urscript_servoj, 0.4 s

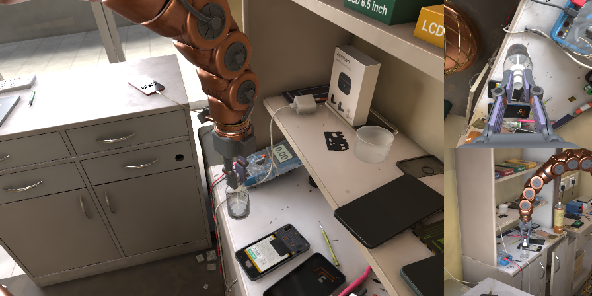R joints 20 15 -12 21 22 16 87, 601 -86 805, 0 0 -100, 97 -26 0, 15. Torso joints 555. Camera 199 -353 1266, 64 47 -61, 54 -84 -8
servoj([0.3575, 0.2675, -0.2122, 0.3687, 0.3860, 0.2841, 1.5263])
rq_move(214)
set_torso([0.555])

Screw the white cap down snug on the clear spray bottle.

servoj([0.3567, 0.2730, -0.2120, 0.3701, 0.3866, 0.2772, 1.5262])
rq_move(230)
